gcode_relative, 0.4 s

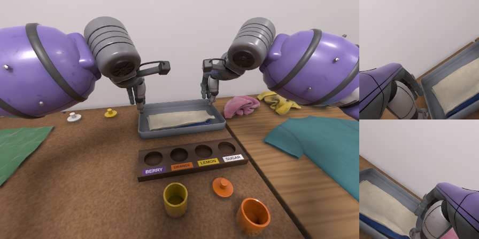R 619 -197 143, 14 0 -99, 99 0 14, 26, tips 15 26 124, 21 67 126, 4 67 125, -13 68 122. L 618 20 143, 14 0 -99, -99 0 -14, 26, tips 15 -26 124, 21 -68 125, 4 -68 125, -12 -68 122. Base. Head -12 35. Camera 213 -17 366, 80 -16 -58, -20 -98 0

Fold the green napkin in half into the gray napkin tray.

T1 G91 G1 X-3.6 Y5.6 Z7.2 A0.1 B1.7 C0.1 S25.9
T2 G91 G1 X-3.1 Y7.9 Z7.5 A0.1 B1.6 C0.0 S26.3
